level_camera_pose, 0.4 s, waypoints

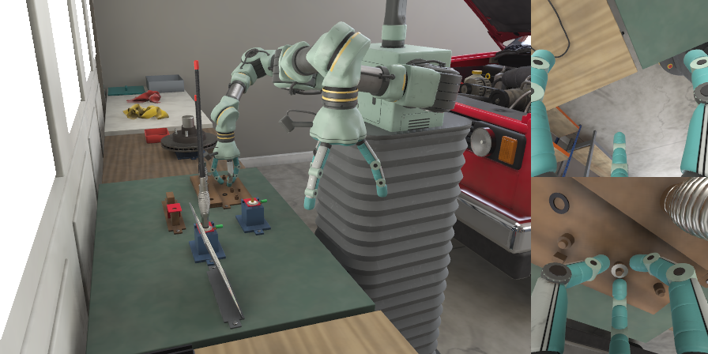R -137 594 1538, 0 100 0, -33 0 95, 27, tips 0 -21 147, 19 11 146, -18 11 147. L 124 313 775, 0 100 0, -36 0 93, 142, tips 0 82 147, 71 -41 147, -71 -41 147. Base. Camera 617, 0 35 94, 100 0 0
R466649634500600500467500595027t500500500i500500500m500500500 L531578444500600500464500593142t500500500i500500500m500500500 B500500500

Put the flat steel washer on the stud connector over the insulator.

R466649634500600500467500595013t500508500i494496500m507495500
